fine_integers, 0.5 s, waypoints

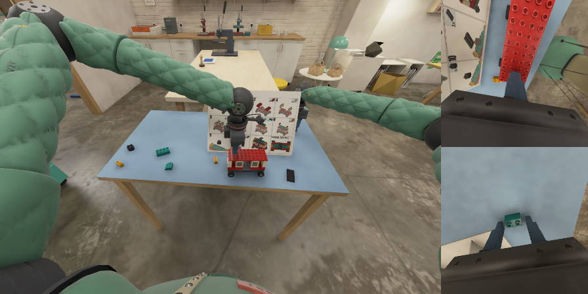R 885 -328 21, -24 3 -97, -10 -99 0, 46. L 571 -6 120, 0 0 -100, -99 -11 0, 0. Base. Head 6 43. Camera 146 6 541, 72 8 -69, 11 -99 0
88450,-32816,2124,-30989,1546,3819,4592,57089,-555,12012,23408,-20922,15,0,0,0,0,1069,7514

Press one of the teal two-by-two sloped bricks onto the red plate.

88465,-32815,2015,-30986,1550,3816,1992,57107,-528,11976,23408,-20920,12,101,-1,6,-1,1077,7515
